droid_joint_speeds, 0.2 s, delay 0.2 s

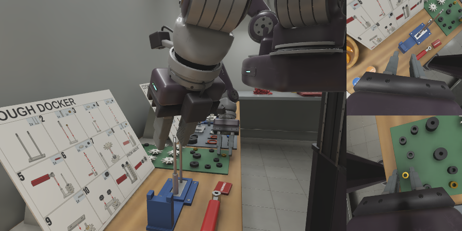R joints 20 35 87 81 116 35 -45, 196 -115 24, 7 52 -85, 99 -13 0, 30. L joints 54 17 46 100 51 41 23, 312 347 214, 30 -44 -84, -83 -56 -1, 32. Torso joints 877. Base. Camera 246 719 326, 16 -97 -19, -99 -16 -2

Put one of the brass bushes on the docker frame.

[0.00, 0.00, 0.00, 0.00, 0.00, 0.00, 0.00, 0.87, 0.00, 0.00, 0.00, 0.00, 0.00, 0.00, 0.00, 0.66, 0.000, 0.000, 0.000, 0.00]
